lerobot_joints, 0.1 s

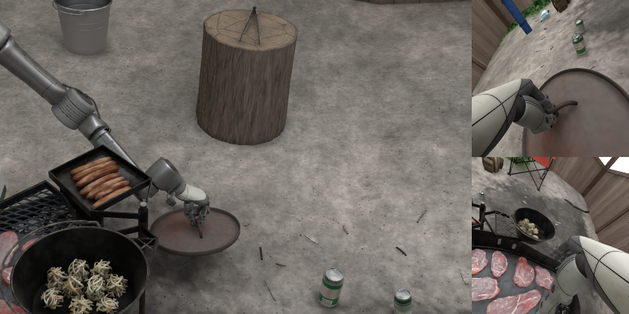R joints 91 69 -63 116 -105 85 -111, 557 -160 684, 0 0 -100, 100 0 0, 104, tips 9 -10 133, 25 112 135, 7 113 135, -11 113 131. L joints 29 35 -29 46 8 -54 80, 668 583 168, 0 0 -100, -51 -86 0, 0, tips 18 -48 133, 26 -57 135, 6 -63 137, -11 -52 131. Torso joints 261. Camera 1664 -603 1572, -47 65 -59, 76 64 9
{"right_j1.pos": 90.8, "right_j2.pos": 68.6, "right_j3.pos": -63.1, "right_j4.pos": 116.4, "right_j5.pos": -104.8, "right_j6.pos": 84.6, "right_j7.pos": -111.0, "right_grip.pos": 100, "right_thumb_x.pos": 8.8, "right_thumb_y.pos": -10.0, "right_thumb_z.pos": 133.1, "right_index_x.pos": 24.9, "right_index_y.pos": 112.3, "right_index_z.pos": 134.9, "right_middle_x.pos": 6.5, "right_middle_y.pos": 112.7, "right_middle_z.pos": 135.3, "right_ring_x.pos": -11.4, "right_ring_y.pos": 113.1, "right_ring_z.pos": 131.3, "left_j1.pos": 29.2, "left_j2.pos": 34.6, "left_j3.pos": -28.7, "left_j4.pos": 45.5, "left_j5.pos": 8.3, "left_j6.pos": -53.9, "left_j7.pos": 80.3, "left_grip.pos": 0, "left_thumb_x.pos": 18.1, "left_thumb_y.pos": -47.6, "left_thumb_z.pos": 133.1, "left_index_x.pos": 25.7, "left_index_y.pos": -56.5, "left_index_z.pos": 135.3, "left_middle_x.pos": 6.4, "left_middle_y.pos": -62.9, "left_middle_z.pos": 137.0, "left_ring_x.pos": -11.1, "left_ring_y.pos": -52.0, "left_ring_z.pos": 131.4, "t1.pos": 261.5}

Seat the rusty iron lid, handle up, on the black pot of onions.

{"right_j1.pos": 90.5, "right_j2.pos": 68.7, "right_j3.pos": -63.1, "right_j4.pos": 116.8, "right_j5.pos": -105.1, "right_j6.pos": 84.5, "right_j7.pos": -110.8, "right_grip.pos": 100, "right_thumb_x.pos": 8.8, "right_thumb_y.pos": -9.9, "right_thumb_z.pos": 133.1, "right_index_x.pos": 24.9, "right_index_y.pos": 112.2, "right_index_z.pos": 134.9, "right_middle_x.pos": 6.5, "right_middle_y.pos": 112.7, "right_middle_z.pos": 135.4, "right_ring_x.pos": -11.4, "right_ring_y.pos": 113.0, "right_ring_z.pos": 131.4, "left_j1.pos": 28.7, "left_j2.pos": 35.1, "left_j3.pos": -28.5, "left_j4.pos": 47.2, "left_j5.pos": 8.2, "left_j6.pos": -54.9, "left_j7.pos": 80.5, "left_grip.pos": 0, "left_thumb_x.pos": 22.2, "left_thumb_y.pos": -82.7, "left_thumb_z.pos": 113.0, "left_index_x.pos": 19.7, "left_index_y.pos": -34.4, "left_index_z.pos": 123.9, "left_middle_x.pos": 5.3, "left_middle_y.pos": -47.4, "left_middle_z.pos": 128.5, "left_ring_x.pos": -11.1, "left_ring_y.pos": -52.2, "left_ring_z.pos": 131.5, "t1.pos": 264.1}
